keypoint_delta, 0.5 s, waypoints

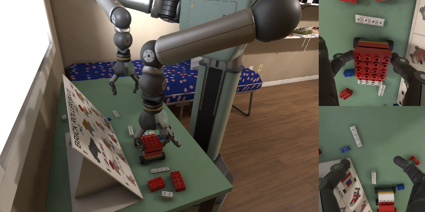R -142 394 802, -1 100 0, 95 1 32, 75, tips 0 -48 145, 23 103 129, 0 45 146, -23 99 132. L 2 446 496, 5 100 2, -95 5 -31, 57, tips 0 39 144, 23 -84 143, 0 -36 146, -23 -78 145. Base. Camera 530, 3 50 86, 100 -5 0

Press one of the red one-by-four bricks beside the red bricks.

R500500500495500499504500501t500500500i500500500m500501500r500503497 L500504501514499504485500495t500471492i500496497m500540486r500500500 B500500500
